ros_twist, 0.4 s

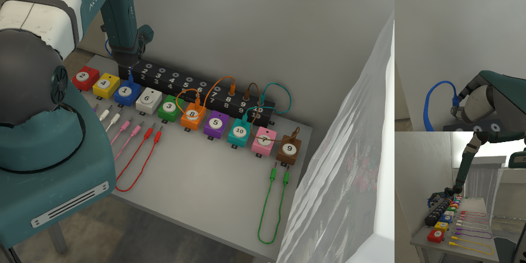R 526 520 881, 7 74 -67, 98 9 19, 2, tips 14 35 123, 16 60 125, 7 44 64. Base. Camera -12 -411 1653, 46 48 -75, 79 -60 9

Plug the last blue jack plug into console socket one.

twist: {linear: {x: 0.012, y: 0.009, z: -0.073}, angular: {x: -0.01, y: 0.01, z: 0.00}}
gripper: {position: 0.000}
thumb: {thumb_x: -0.001, thumb_y: 0.003, thumb_z: 0.000}
index: {index_x: 0.000, index_y: 0.002, index_z: 0.002}
middle: {middle_x: 0.000, middle_y: 0.002, middle_z: -0.002}
cmd_vel: {linear: {x: 0.000, y: 0.000}, angular: {z: 0.000}}
